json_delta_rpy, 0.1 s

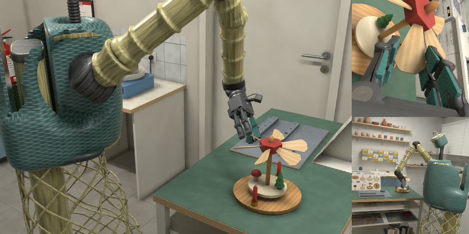R 549 -426 1070, -15 -83 -53, -79 -22 57, 42. Base. Camera -107 -1533 1667, 31 87 -39, 94 -34 -2

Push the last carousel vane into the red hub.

{"arm": {"position": {"x": 4.9, "y": 0.8, "z": -0.9}, "rotation": {"roll": -0.5, "pitch": 0.0, "yaw": -3.2}, "grip": 0.29}}
